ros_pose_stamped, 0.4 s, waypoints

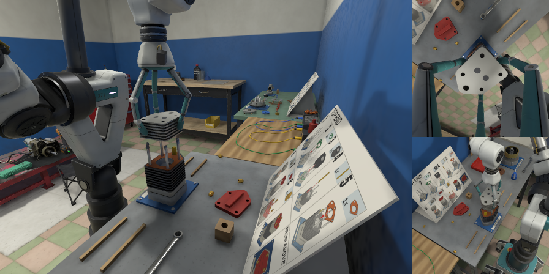R 296 -12 221, -1 -1 -100, -97 -25 1, 91, tips 0 -47 198, 43 28 200, -50 30 199. Camera 611 -451 392, -37 86 -36, 92 39 -2
pose: {position: {x: 0.2959, y: -0.0117, z: 0.2213}, orientation: {x: 0.789, y: -0.614, z: -0.001, w: 0.004}}
gripper: {position: 0.0911}
thumb: {thumb_x: 0.0000, thumb_y: -0.0467, thumb_z: 0.1979}
index: {index_x: 0.0428, index_y: 0.0280, index_z: 0.1995}
middle: {middle_x: -0.0497, middle_y: 0.0300, middle_z: 0.1991}

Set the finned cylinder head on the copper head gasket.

pose: {position: {x: 0.2967, y: -0.0123, z: 0.2092}, orientation: {x: 0.790, y: -0.613, z: -0.005, w: 0.003}}
gripper: {position: 0.0767}
thumb: {thumb_x: -0.0010, thumb_y: 0.0003, thumb_z: 0.1858}
index: {index_x: -0.0226, index_y: -0.0078, index_z: 0.1725}
middle: {middle_x: 0.0224, middle_y: -0.0089, middle_z: 0.1721}
